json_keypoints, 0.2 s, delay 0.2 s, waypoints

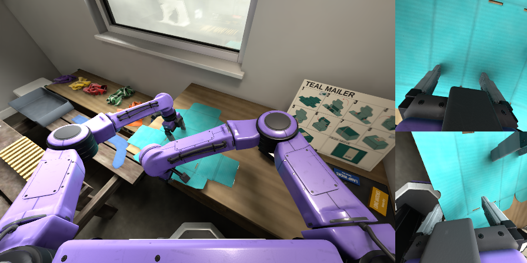R 378 93 59, 30 -14 -94, 86 -39 33, 94. L 583 101 18, -10 -22 -97, -91 41 0, 94. Base. Head 0 52. Camera 122 0 634, 62 0 -79, 0 -100 0
{"right": {"points": [342.0, 109.9, 172.3, 329.5, 115.4, 40.2, 427.4, 71.0, 78.3]}, "left": {"points": [595.3, 127.3, 134.3, 531.1, 124.6, 18.0, 634.9, 77.4, 17.7]}, "base": [0.0, 0.0, 0.000], "head": [-0.001, 0.908]}

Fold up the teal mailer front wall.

{"right": {"points": [389.1, 89.9, 203.9, 393.0, 88.1, 78.0, 458.9, 58.0, 104.1]}, "left": {"points": [595.1, 128.6, 123.9, 530.9, 126.4, 7.6, 634.1, 78.0, 7.4]}, "base": [0.8, 0.0, 0.001]}
